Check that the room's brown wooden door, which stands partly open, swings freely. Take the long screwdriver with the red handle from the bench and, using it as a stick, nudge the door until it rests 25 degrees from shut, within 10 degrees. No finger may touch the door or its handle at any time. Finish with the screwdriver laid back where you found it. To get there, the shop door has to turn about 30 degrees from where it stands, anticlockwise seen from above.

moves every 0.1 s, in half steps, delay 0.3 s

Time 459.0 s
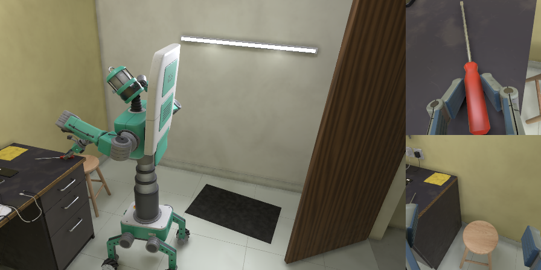C527 R345672750408537489496518598116e453708779 L285758650425564485480499598022e327668593

L503444493e502464488
L503430490500502500500e501456478
L503420477500506500500e498446462
L504414461500512500500
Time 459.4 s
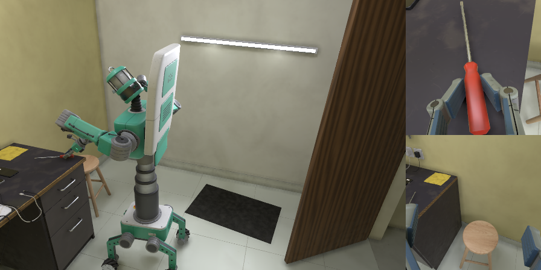C527 R345672750408537489496518598116e453708779 L285755650425564485480500598022e328666592

L505418441500520500500
L507432422500524498500e502430403
L509446410500528498500e501444385
L510458404500530498500e508452377
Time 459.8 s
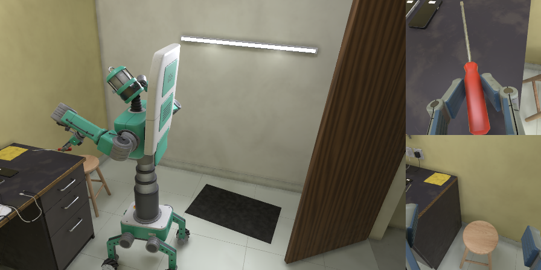C527 R345672750408537489496518598116e453708779 L286739645424564489485500599022e328652583

L511466399498532500500e516460374
L511474397498532500500e523472367
L511480397500532498500e530484360
L511484397500532498500e542492356
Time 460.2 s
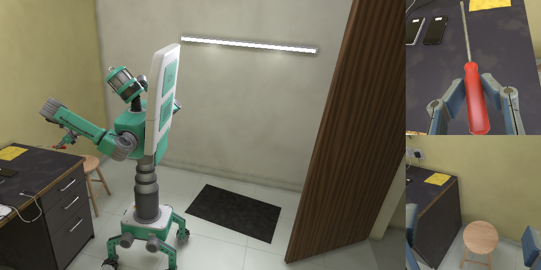C527 R345672750408537489495518598116e453708779 L287727627424565505506500600022e328638558

L513484397500534498500e556500356
L513488397500534498500e568508359
L513490397500532498500e580512369
L513494397498532498500
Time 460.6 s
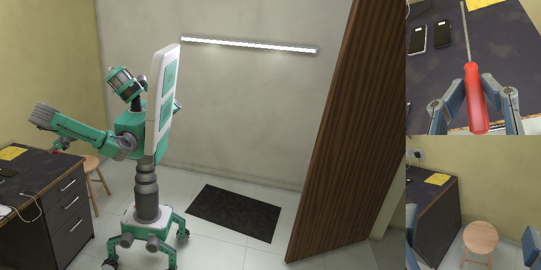C527 R345672750408537489495518598116e453708779 L289722605428565523531500595022e335634526

L512494403498532498500e588504410
L512496413500528498500e579498436
L507496426500524498500e562484469
L505498437498520498500
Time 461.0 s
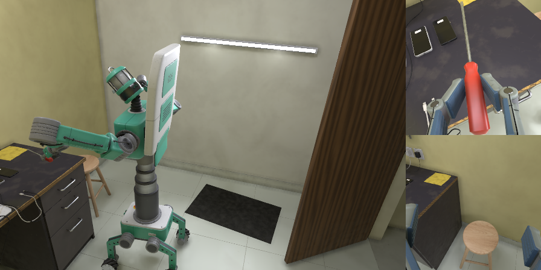C527 R345672750408537489495517598116e454708779 L292721582437566541554500584022e353636496

L504496457498512500500
L501496480
hold
hold
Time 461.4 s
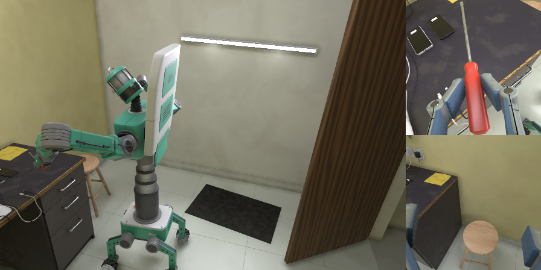C527 R346672750408537489496517598116e454708779 L294721566447566552570500572022e368634486

L502498500500500500500
B500500499
L502496498 B500500495
B499499491
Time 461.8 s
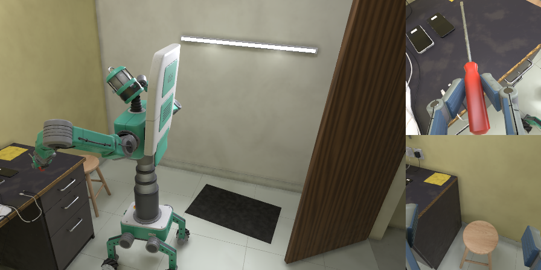C527 R345672750408537489496517598116e454708779 L294721563447567553571500570022e369632487

B498498486
B498497481
B498497476
B497497471
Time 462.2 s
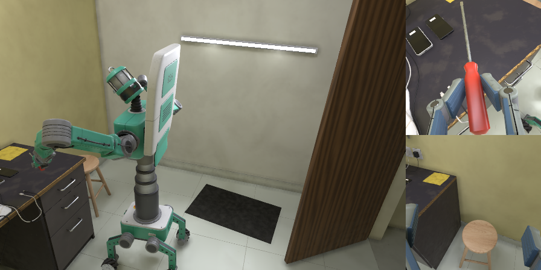C527 R347672751408537491497517598116e456708779 L293720565448567554572500569022e368632488

B496497466
B496496461
B496495457
B495494453
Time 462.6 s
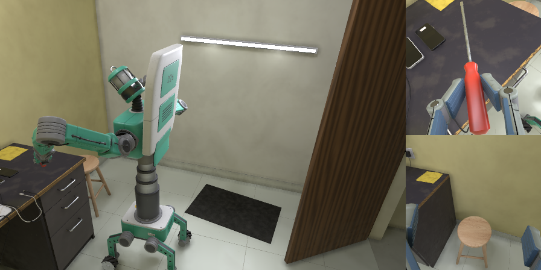C527 R358672758407537497504517598116e468708777 L290720576452567557577500564022e359632493

B494494449
B494494445
B494494441
B494493438
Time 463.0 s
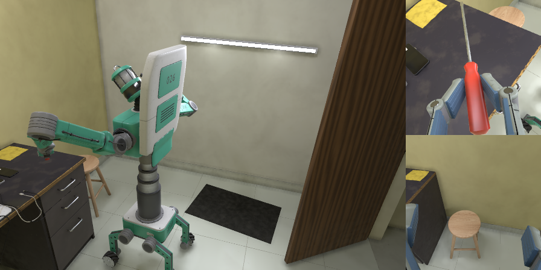C527 R378672766408537509517517597116e490708772 L288721595460567563584500554022e345632504

B493493434
B492492431
B492492429
B492492426
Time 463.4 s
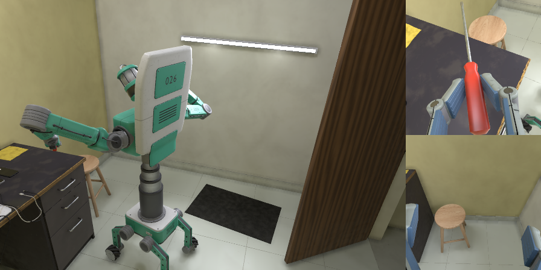C527 R408672775411537526534517593116e519708760 L288720622472567569593500538022e329632522

B492492423
B492492421
B491491419
B491491418
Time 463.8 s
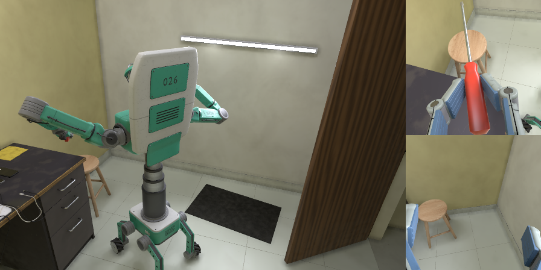C527 R445672777418537544553518583116e550708738 L295720654488567573599500517022e313632548

B491491416
B491491415
B491491415
B491491415
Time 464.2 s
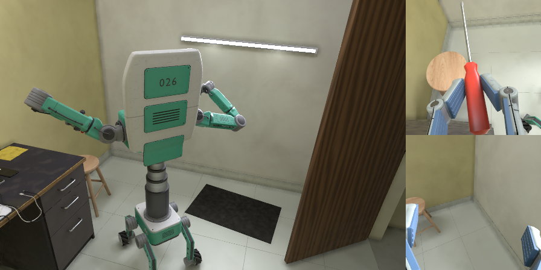C527 R487672770432537563572517567116e580708707 L312720687506567574600500492022e303632580

B491491415
B490491414
B490491415
B491490415
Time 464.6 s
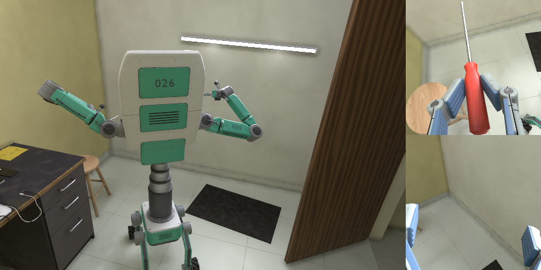C527 R528672752450537579587518547116e601708667 L337720718525567570594500466022e301632616

B492491417
B491491418
B491491419
B491491421
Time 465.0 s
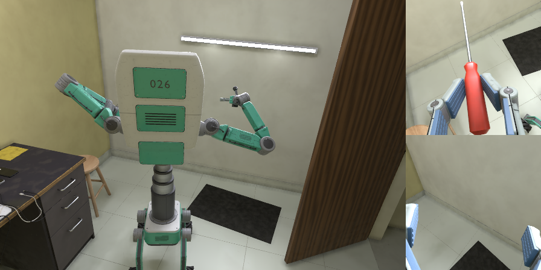C527 R563672723472537589596518522116e611708622 L370720740542567561582500443022e308632652

B492492424
L498498498 B492492426
B492493429
B493493432
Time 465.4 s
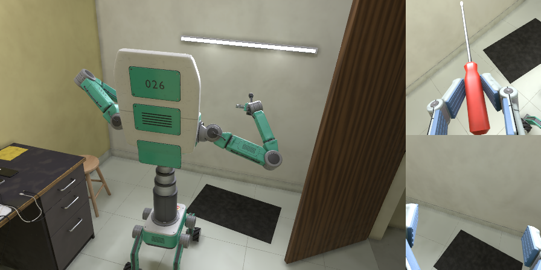C527 R588672689495537593598518498116e610708579 L405720752556567549566500425022e324632682

B493493435
B493493438
B494493441
B495494445
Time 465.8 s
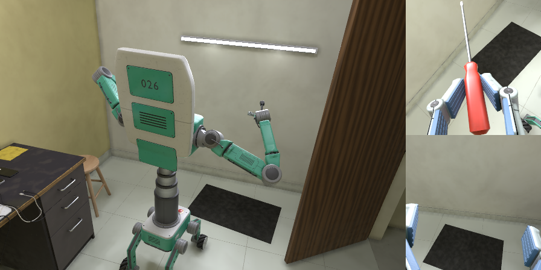C527 R602672654516537592596518477116e600708542 L438720756565567535548500412022e343632705

B495494450
B495495454
B495496458
B496496462
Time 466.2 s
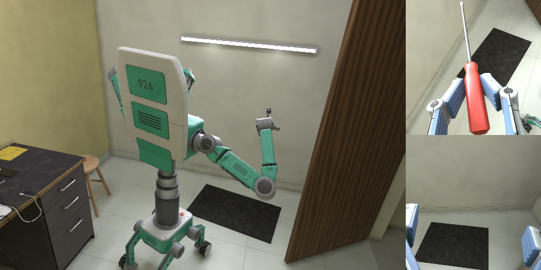C527 R609672623532537587590518460116e585708514 L465720754571567523531500405022e363632721

B497496466
B497497471
B497497477
B498498482
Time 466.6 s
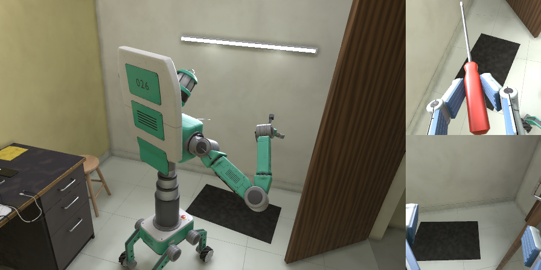C527 R609672601543537582584518448116e572708495 L484720749573567514518500402022e378632730

B499498486
B499499491
B500500496
hold
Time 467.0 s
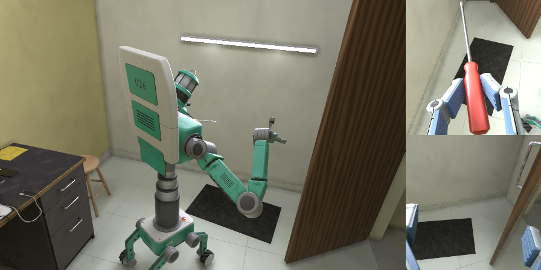C527 R608672588549537579580518442116e563708485 L495720745574567508511500401022e388632734

hold
hold
hold
hold
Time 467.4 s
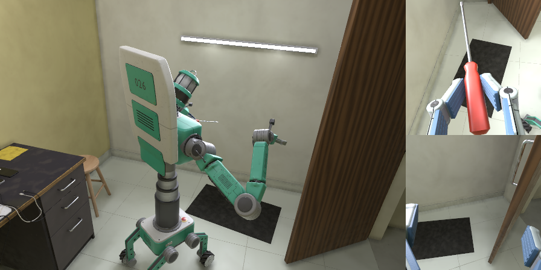C527 R608672585551537578579518441116e561708483 L497720744574567507509500400022e390632735

B503501496
B508502488
B515504479
B522507470
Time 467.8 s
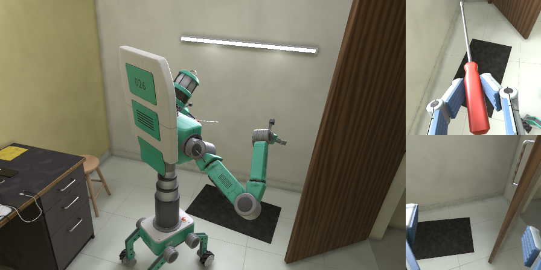C527 R608672585551537578579517441116e561708484 L497720744574567507509500400022e390632735

B529509461
B536509452
B542510444
B546511438
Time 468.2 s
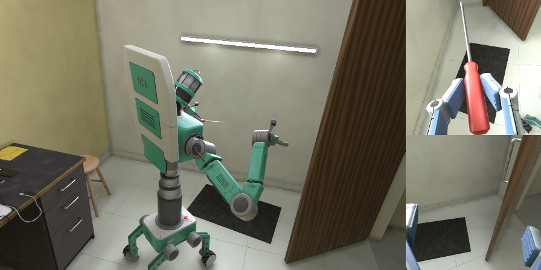C527 R610672580556537574574518435116e557708483 L512720747575567501501500400022e401632744

B550512433
B553513427
B556514423
B559514421
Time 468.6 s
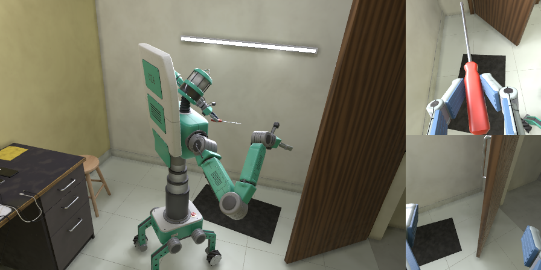C527 R615672570568537563561517423116e546708483 L547721752574567488484500401022e436632767

B559513421
B559513420
B558513421
B557514423
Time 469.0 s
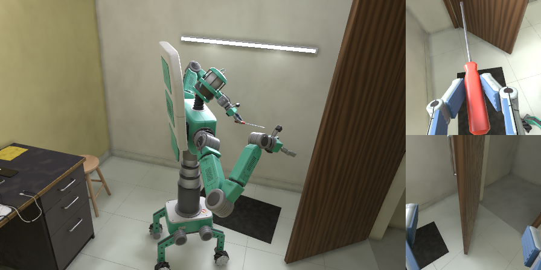C527 R618671556581537545542517411116e531708487 L595721748569567471461500408022e489632788

B555516426
B551514431
B546512437
B541510444
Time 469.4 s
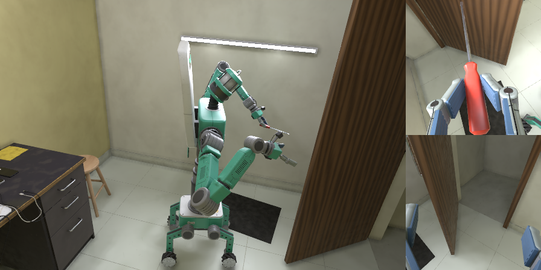C527 R616672536590536525519519404116e517708493 L639718729560567456440501420022e547632796

B536507451
B530505460
B523505469
B516504477
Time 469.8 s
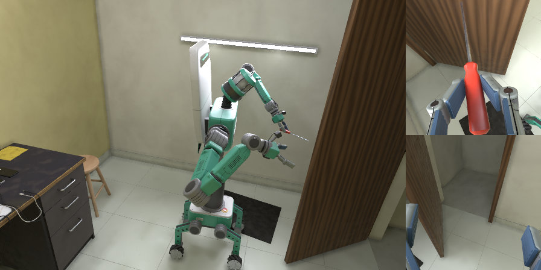C527 R614671530593537507501517401116e507706502 L672720714551566445426500432022e596633794

B509503487
hold
hold
hold
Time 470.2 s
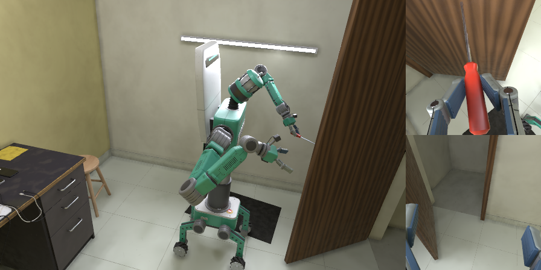C527 R611672522593537499492518402116e502707506 L686720701546567441421500439022e620632787

hold
hold
L522510490500504500500
L543516476500510500500
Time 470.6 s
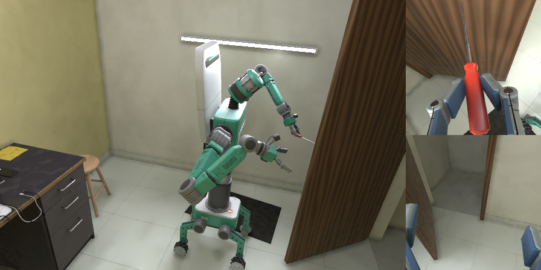C527 R611671522593537499492517402116e502707506 L686720701546566441421500439022e622633787

L558522463500512500500
L562522456498514501500
L557520453498512501500
L552516454500510500500
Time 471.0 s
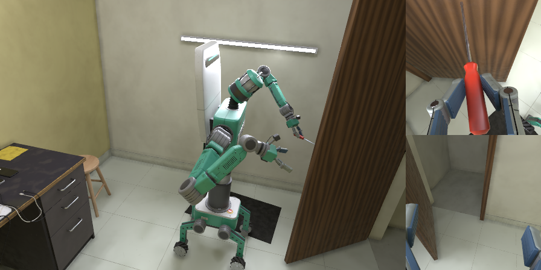C527 R611671522593537499492517402116e502706506 L692722698543567439418500443022e627633783

L539510460
L526506466
L513502473
L506500476498498499500
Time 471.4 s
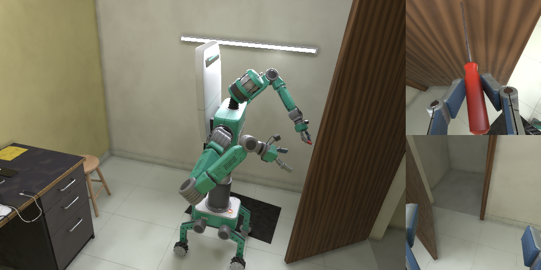C527 R611671522593537499492517402116e502706506 L703726687537567436413500450022e639635770

L504502476498496499500
L506502478500496500500
L506502476500496500500
L506502469498496501500
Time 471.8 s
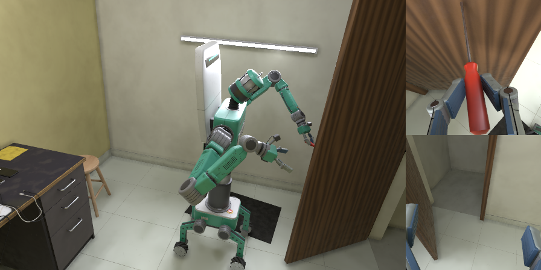C527 R611671522593537499492517402116e502706506 L706726680538566436414500449022e643637766

L508502462498494501500
L510502454498494499500
L511502449498492499500
L512504447498492499500
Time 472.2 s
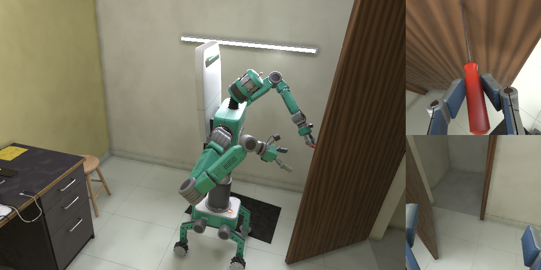C527 R611671523593537499492517402116e502706506 L706727675540566437416500446022e646639764

L514504446498494499500
L516504446498494499500
L518504445
L520504447498496499500
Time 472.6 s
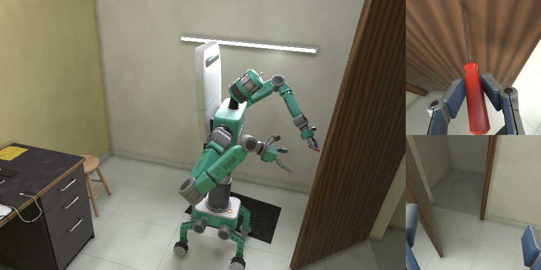C527 R611671522593537499492517402116e502706506 L708727663545565439419500441022e651644759

L523504448498496499500
L525504449498496499500
L528504451
L529506455498498499500
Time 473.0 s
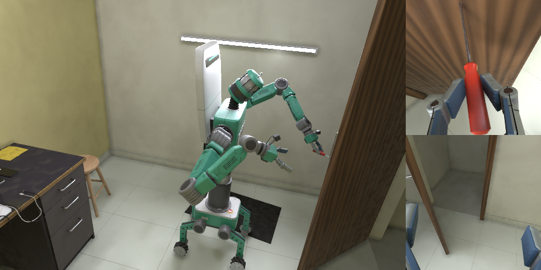C527 R611671522593537499492517402116e502706506 L712728651548564440422500438021e656647750

L531506456
L534506457498500499500
L536504457
L536504459499502498500
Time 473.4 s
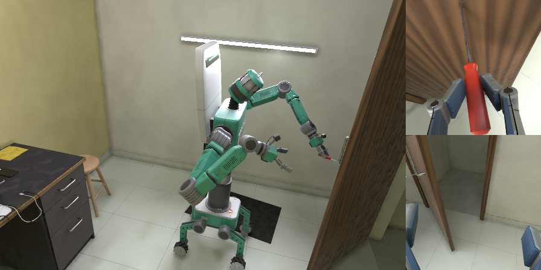C527 R611671522593537499492517402116e502706506 L717729640549563440423500436021e659650739

L539506460499502498500
L539506462498500499500
L539506462498500499500
L539506462498500499500
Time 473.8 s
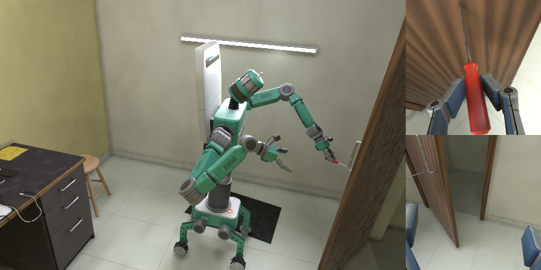C527 R611671522593537499492517402116e502706506 L725729630549562439422500437021e660650726

L539506462498500499500
L538504465
L535504468499498496500
L531504469
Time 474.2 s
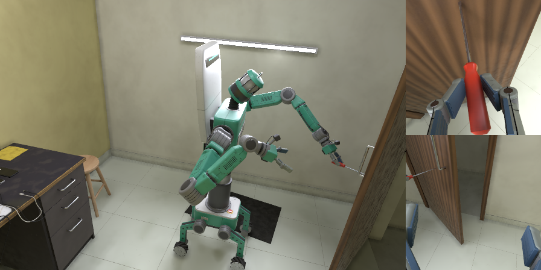C527 R611671522593537499492517402116e502706506 L733730621549561438422499437021e659652711

L530504473498496499500
L526502474
L523504479499498498500
L520504482499498498500
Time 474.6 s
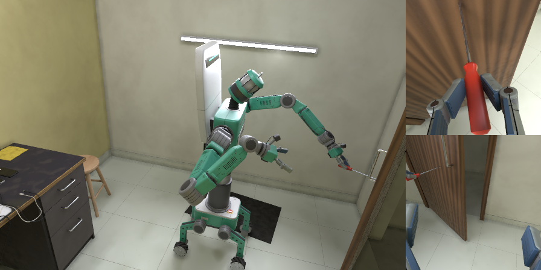C527 R611671522593537499492517402116e502706506 L740731614551559438423500437021e656656695

L517504485
L512502490498498499500
L507504496
L502502501500498500500
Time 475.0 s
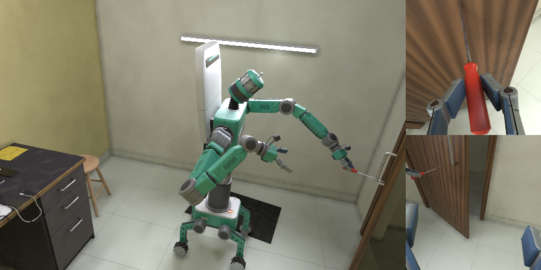C527 R611671522593537499492517402116e502706506 L744731609552559438423500436021e654662685

hold
L501502502
hold
hold
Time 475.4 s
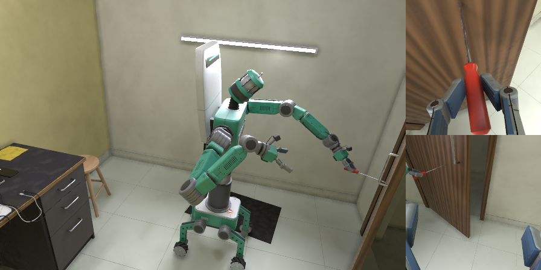C527 R611671522593537499492517402116e502706506 L745731607553558438424500435021e653664683

hold
hold
L501504504
L503508503
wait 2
L501502502
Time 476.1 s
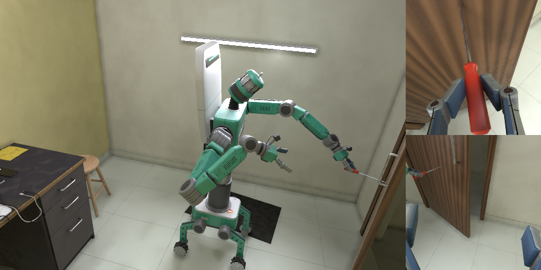C527 R611671522593537499492517402116e502706506 L745731607553558438424500435021e653664683

hold
L499504504
L480504518
L456504529501498502500
L432500525
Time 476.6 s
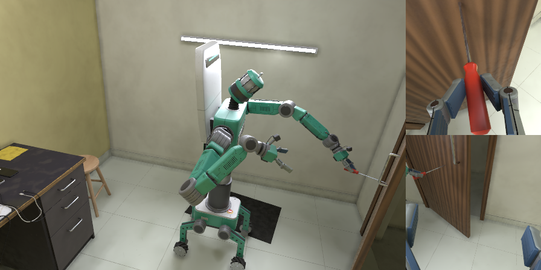C527 R611671522593537499492517402116e502706506 L746732607553558438424500435021e653665683

L413498514501500504500e530476602
L402490500503500503500e516482572
L398486485503500503500e501478535
L397486475504500505500e493474504
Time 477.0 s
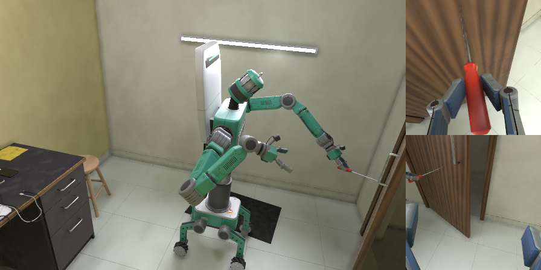C527 R611671522593537499492518402116e502706506 L735732611554559440425500433021e658658697

L400486470504498505500e485468483
L402486469
L404486467503498503500
L409486465504496505500
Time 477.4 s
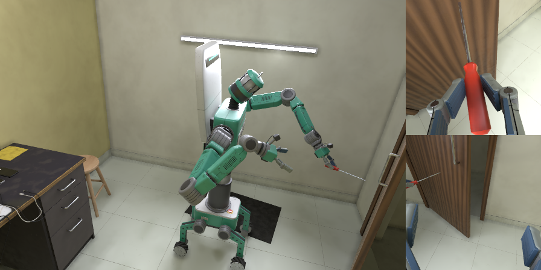C527 R611671522593537499492517402116e502706506 L712728608553561441426500433021e660654711

L413488464504496505500e472472445
L422488466503498503500e475480449
L434488471502498501500
L462494484
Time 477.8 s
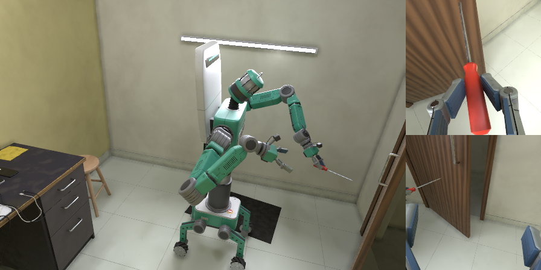C527 R611671522593537499492517402116e502706506 L691725600553564444427500431021e656647706

L488500495501500502500
hold
hold
hold
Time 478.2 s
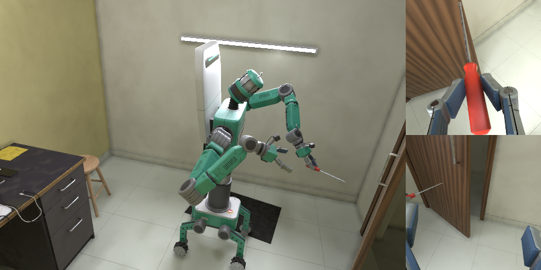C527 R611671522593537499492518402116e502706506 L679723595553565446428501430021e652644699

hold
hold
L504500501
hold
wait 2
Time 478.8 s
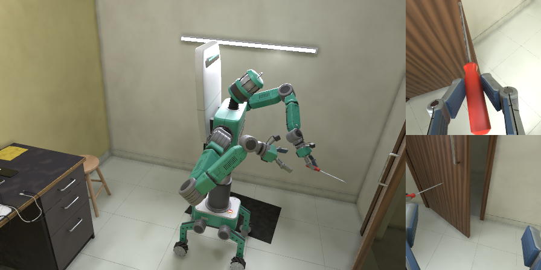C527 R611671522593537499492517402116e502706506 L679723595552566446428500430021e652644699

B500500499
B499498495
B496496491
B494494486
B492492481
